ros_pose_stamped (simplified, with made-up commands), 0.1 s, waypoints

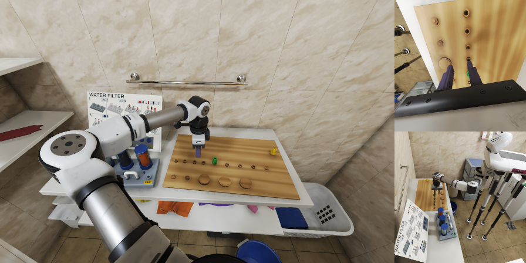R 687 185 943, -1 0 -100, 93 36 -1, 32. Base. Head 20 39. Camera 250 29 1432, 73 27 -63, 34 -94 0
pose: {position: {x: 0.6871, y: 0.1855, z: 0.9427}, orientation: {x: -0.564, y: -0.825, z: 0.001, w: 0.004}}
gripper: {position: 0.0320}
base: {forward: 0.0000, left: 0.0000, turn_left: 0.000}
head: {pan: 0.351, tilt: 0.682}

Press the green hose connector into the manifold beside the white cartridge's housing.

pose: {position: {x: 0.7118, y: 0.1498, z: 0.9247}, orientation: {x: -0.566, y: -0.825, z: 0.000, w: 0.002}}
base: {forward: -0.0003, left: -0.0005, turn_left: 0.000}
